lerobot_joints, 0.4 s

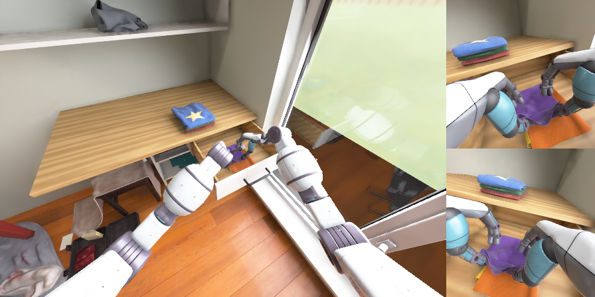R joints 59 21 -20 84 54 -67 -4, 816 -108 714, -12 37 -92, 90 44 6, 41, tips 21 27 153, 30 89 154, 6 88 154. L joints 55 14 -41 101 -4 -78 76, 773 -21 716, 21 -31 -93, -90 -44 -5, 40, tips 21 -28 153, 30 -88 154, 6 -88 154. Torso joints 402. Base. Head 0 46. Camera 228 0 1354, 69 0 -72, 0 -100 0
{"right_j1.pos": 58.6, "right_j2.pos": 20.7, "right_j3.pos": -20.3, "right_j4.pos": 83.8, "right_j5.pos": 54.2, "right_j6.pos": -66.6, "right_j7.pos": -4.1, "right_grip.pos": 35, "right_thumb_x.pos": 21.3, "right_thumb_y.pos": 26.9, "right_thumb_z.pos": 152.8, "right_index_x.pos": 29.7, "right_index_y.pos": 88.5, "right_index_z.pos": 154.3, "right_middle_x.pos": 5.9, "right_middle_y.pos": 88.2, "right_middle_z.pos": 154.5, "left_j1.pos": 54.8, "left_j2.pos": 13.8, "left_j3.pos": -40.6, "left_j4.pos": 100.7, "left_j5.pos": -3.7, "left_j6.pos": -77.6, "left_j7.pos": 75.7, "left_grip.pos": 34, "left_thumb_x.pos": 21.4, "left_thumb_y.pos": -27.7, "left_thumb_z.pos": 152.9, "left_index_x.pos": 30.0, "left_index_y.pos": -88.1, "left_index_z.pos": 154.5, "left_middle_x.pos": 5.5, "left_middle_y.pos": -88.0, "left_middle_z.pos": 154.0, "t1.pos": 401.9, "forward.pos": 0.0, "left.pos": 0.0, "turn_left.pos": 0.0, "pan.pos": 0.0, "tilt.pos": 46.1}

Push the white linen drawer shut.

{"right_j1.pos": 58.7, "right_j2.pos": 21.2, "right_j3.pos": -20.7, "right_j4.pos": 84.4, "right_j5.pos": 53.7, "right_j6.pos": -68.6, "right_j7.pos": -2.5, "right_grip.pos": 34, "right_thumb_x.pos": 21.2, "right_thumb_y.pos": 27.1, "right_thumb_z.pos": 152.8, "right_index_x.pos": 29.1, "right_index_y.pos": 88.6, "right_index_z.pos": 153.7, "right_middle_x.pos": 5.9, "right_middle_y.pos": 88.5, "right_middle_z.pos": 154.4, "left_j1.pos": 54.4, "left_j2.pos": 13.6, "left_j3.pos": -40.1, "left_j4.pos": 101.4, "left_j5.pos": -2.4, "left_j6.pos": -79.0, "left_j7.pos": 75.5, "left_grip.pos": 34, "left_thumb_x.pos": 21.4, "left_thumb_y.pos": -27.4, "left_thumb_z.pos": 152.9, "left_index_x.pos": 29.8, "left_index_y.pos": -87.5, "left_index_z.pos": 154.5, "left_middle_x.pos": 5.5, "left_middle_y.pos": -88.6, "left_middle_z.pos": 153.9, "t1.pos": 401.9, "forward.pos": 0.0, "left.pos": 0.0, "turn_left.pos": 0.0, "pan.pos": 0.0, "tilt.pos": 46.1}
